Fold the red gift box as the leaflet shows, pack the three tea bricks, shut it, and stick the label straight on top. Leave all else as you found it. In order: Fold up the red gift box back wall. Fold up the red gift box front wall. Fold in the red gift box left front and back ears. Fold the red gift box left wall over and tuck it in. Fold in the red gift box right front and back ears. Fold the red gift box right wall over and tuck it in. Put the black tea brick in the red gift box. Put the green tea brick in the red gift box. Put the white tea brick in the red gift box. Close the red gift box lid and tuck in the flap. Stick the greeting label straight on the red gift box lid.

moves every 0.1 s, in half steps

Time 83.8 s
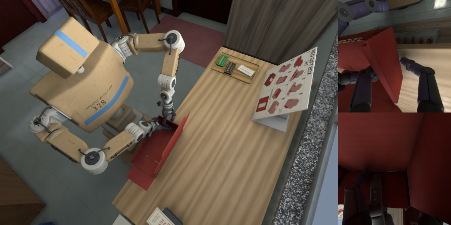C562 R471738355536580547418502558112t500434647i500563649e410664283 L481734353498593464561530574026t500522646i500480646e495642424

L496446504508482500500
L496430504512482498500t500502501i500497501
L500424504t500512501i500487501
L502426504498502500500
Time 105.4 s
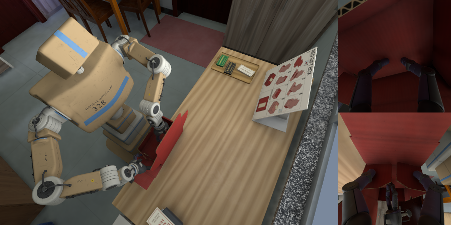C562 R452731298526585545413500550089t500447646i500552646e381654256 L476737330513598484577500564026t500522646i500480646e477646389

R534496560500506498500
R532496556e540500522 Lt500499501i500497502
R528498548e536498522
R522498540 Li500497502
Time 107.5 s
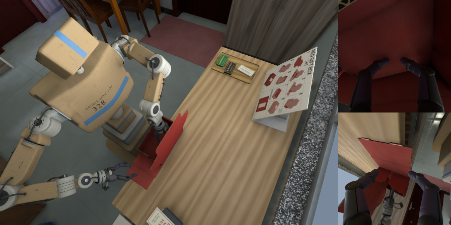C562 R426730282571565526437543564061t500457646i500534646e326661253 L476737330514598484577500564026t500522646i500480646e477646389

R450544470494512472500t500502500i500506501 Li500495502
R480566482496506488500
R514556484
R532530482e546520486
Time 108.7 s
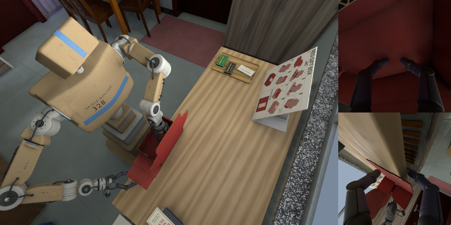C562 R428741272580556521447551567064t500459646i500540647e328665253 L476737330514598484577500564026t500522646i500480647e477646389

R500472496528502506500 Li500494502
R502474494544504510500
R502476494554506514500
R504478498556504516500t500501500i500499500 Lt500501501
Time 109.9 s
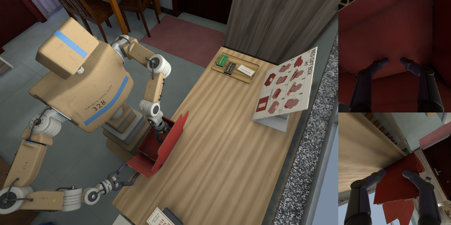C562 R435725283559561553464461585042t500471646i500529647e340660249 L476737330514598484577500564026t500521646i500479647e477646389

R512462542508532548500i500513501
R514464540504532548500i500503499
R518464544496534548500t500507499i500486497 Lt500502501
R522468548490534546500t500517495i500469491 Li500493502
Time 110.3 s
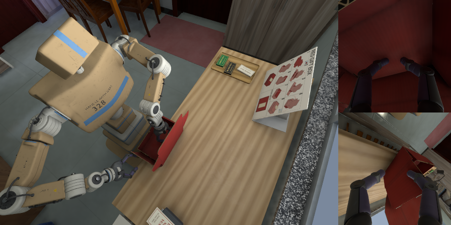C562 R437718291547577542499452588048t500471646i500535647e351653249 L476737330514598484577500564026t500521646i500479647e477646389

R526470552486536544500t500526491i500458484
R528476552482536542500t500495502i500504502 Lt500502500
R532482554474536540500i500520507e650432561
R536492554470534536500t500483505i500531510e651430587
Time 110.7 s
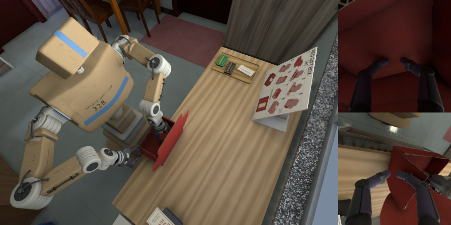C562 R442714300530593522534468589022t500478645i500516644e377641256 L476737330514598484577500564026t500521646i500479646e477646389

R536510546470528528500i500523504e629448591 Lt500502501i500493502
R530532532476520520500i500518503e597472581
R520548512486510510500i500516502
R512554498494504504500i500511501
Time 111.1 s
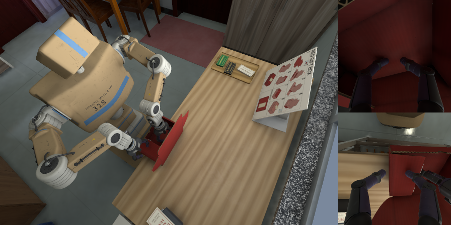C562 R448720306518598502550489586048t500471646i500536648e398635271 L476737330514598484577500564026t500521646i500479646e477646389

R502554490i500505500 Lt500503501
R496552488498500500500i500499500
R494546494492500504500i500495500
R494536498488502508500i500492500
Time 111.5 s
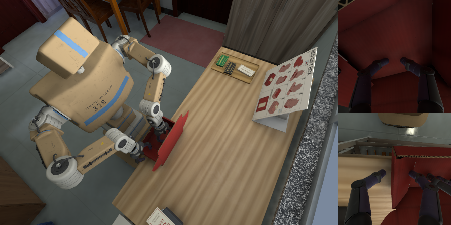C562 R448730304516599500550491586053t500471646i500541648e400641271 L476737330514598484577500564026t500521646i500479646e477646389

R496520502490502506500i500490499 Lt500503501
Ri500489499
R498500500i500490499
Ri500490499
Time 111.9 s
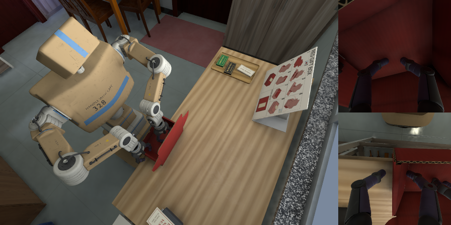C562 R448733304514599496551496586046t500471646i500534647e403642273 L476737330514598484577500564026t500521646i500479646e477646389

Ri500490498 Lt500504501
Ri500490498 Lt500504502
Ri500490498
Ri500490498
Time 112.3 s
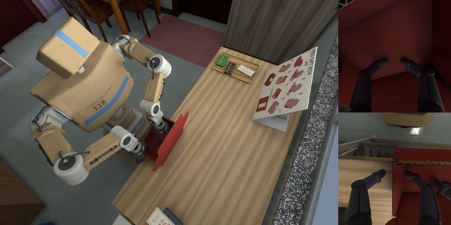C562 R448733304514599496551496586042t500471646i500530647e403643274 L476737330514598484577500564026t500521646i500479646e477646389

hold
hold
Ri500492498 Lt500505501
Li500494502
Rt500505500i500498499
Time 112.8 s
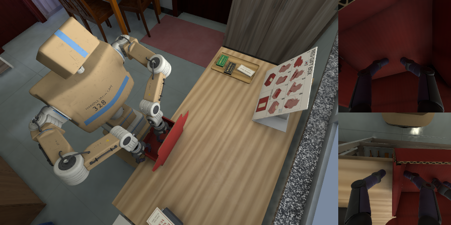C562 R448733304514599496551496586040t500471646i500528647e403643274 L476737330514598484577500564026t500521646i500479646e476646389

Ri500499500
Ri500499500
Rt500505500i500499500
Ri500499500 Li500494503
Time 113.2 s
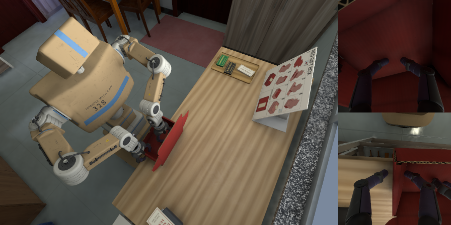C562 R448733304514599496551496586036t500478646i500530647e403642274 L476737330514598484577500564026t500521646i500479646e477646389

Rt500505500
Rt500505500
Rt500505500i500499499
Rt500504500
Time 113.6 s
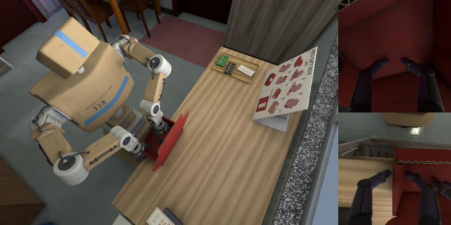C562 R448733304514599496551496586031t500484646i500531647e403642273 L476737330513598483577500564026t500522646i500480647e477646389

Rt500504500 Li500493502
Rt500504500i500499500
Rt500504500i500499500 Li500492502
Rt500504500i500499500
Rt500501500i500499500
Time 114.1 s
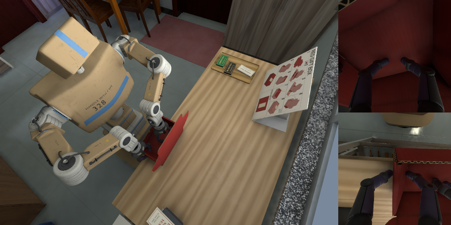C562 R448733304514599496551496586028t500489646i500533647e403642273 L476737330513598484577500564026t500522646i500480647e477646389

Rt500509496i500484496
Rt500518490i500468489 Lt500503502
Rt500526484i500457481 Li500492502
Ri500463484
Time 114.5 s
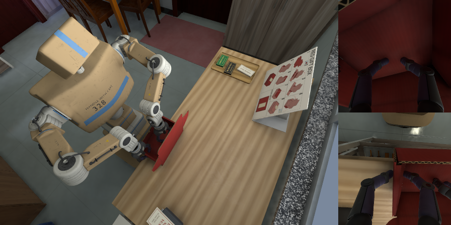C562 R448733303514599496551496586017t500491645i500525645e403643273 L476737330514598484577500564026t500521646i500479647e477646389

Rt500527484i500463483
Ri500464484 Lt500504501
Ri500466484
Ri500470486
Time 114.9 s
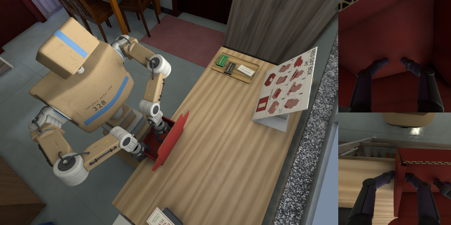C562 R447734303514599496552497586003t500496643i500515643e403643273 L476737330514598484577499564028t500522647i500478647e476646389

Rt500526485i500474488
hold
hold
Ri500471485 Lt500502501
R502496508500500496500t500519488i500477489 L500498504t500495500i500503501
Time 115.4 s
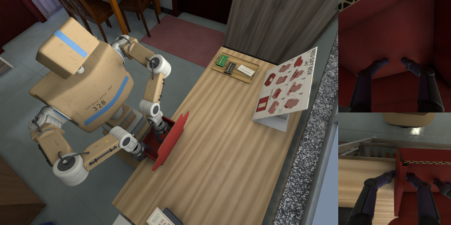C562 R447733303513599495552497586003t500497644i500517644e402642273 L476737330514598484577499564028t500523647i500479647e476646389

R502496508498498488500t500515491i500483493 L502480506500502502500t500494500i500505500
R498496506496498480500t500512493i500487495 L502464504496510500500t500493499i500506499
R494496504494496470500t500510495i500489497 L498454498488524496500t500497499
R494496506496496468500t500509496i500491497 L490458492482538494500t500494498i500508497
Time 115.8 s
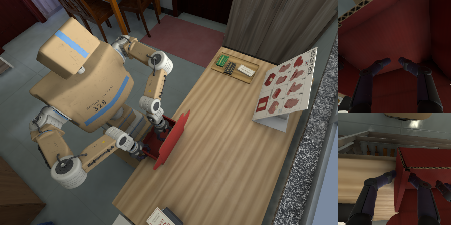C562 R448733304527596494549492587004t500498644i500518645e400643270 L476731330513597480582501558017t500516646i500483646e479642392

R494496504496498474500t500508497i500492498e484504484 L484466484478548494500t500498500i500502500
R496496504498498484500t500507497 L484472480474552494500t500496499i500505499
Rt500506497i500492498 L484474480472554494500t500501501i500499501
R500498504500500498500t500508497i500489497 L482474480472554494500
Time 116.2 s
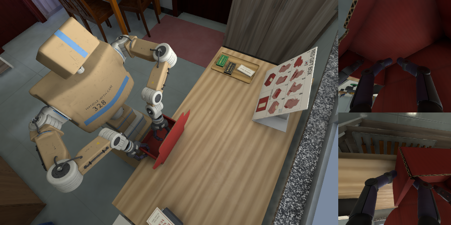C562 R447733304539592493547487588005t500498644i500520646e397644268 L473725325507591460597504525009t500513645i500488646e485639401

Ri500490497 L482474480472554494500
R498498502t500507497 L482474478472554494500
L484474478472554494500e520512534
L484474478472554494500e516508530
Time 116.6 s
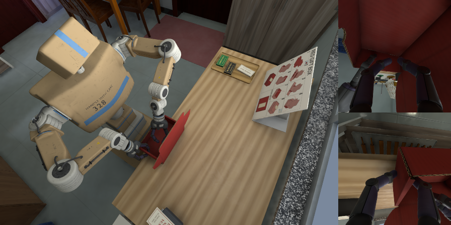C562 R447733304539592493547487587005t500499645i500520646e398644268 L469720320492582443599500487012t500514646i500486646e489641409

L484476476472554492500e514514524
L482478474474550494500
L480482466478542496500
L476488458484530496500
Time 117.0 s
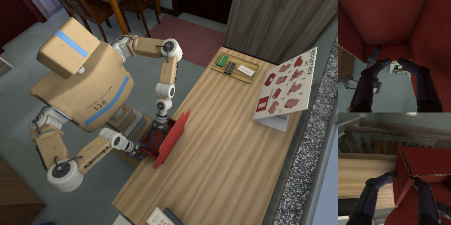C562 R447733304539592493547487587005t500499645i500520646e397644268 L465716314474572436588490454012t500514646i500486646e491644411

L472496446
L470502444
L474504450
L482504466
